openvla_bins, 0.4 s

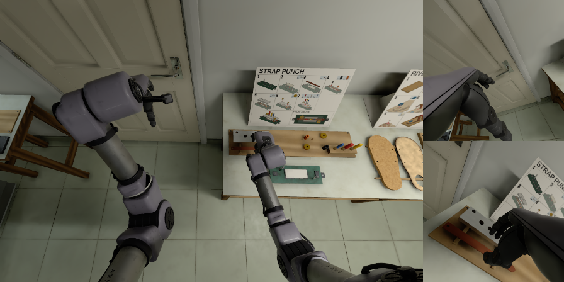R 207 20 907, 0 32 95, 1 -95 32, 38, tips 15 20 125, 23 74 125, 5 74 125, -11 40 67, -27 38 59. L -175 -103 555, -1 36 93, 23 91 -35, 96, tips 15 12 123, 26 -105 124, 5 -106 125, -16 -106 122, -40 -102 103. Base. Camera 918, 0 -36 -93

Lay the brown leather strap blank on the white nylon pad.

128 133 138 128 128 128 74 128 128 127 128 127 129 128 127 128 128 128 128 128 128 128 128 128 128 128 128 128 255 128 128 128 128 128 128 128 128 128 128 128 128 128 128 128 128 128 128
